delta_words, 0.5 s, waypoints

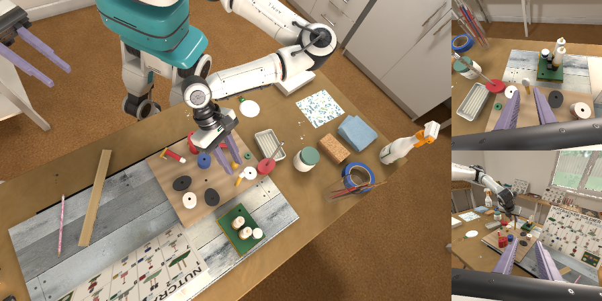R -337 464 393, 80 40 -45, -49 1 -87, 40. L 97 661 265, 45 82 -36, -63 0 -78, 32. Base. Camera 801, 10 90 43, 99 -11 0

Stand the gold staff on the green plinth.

R right 0 L right 27 down 56 near 23 cw 1 B500500500
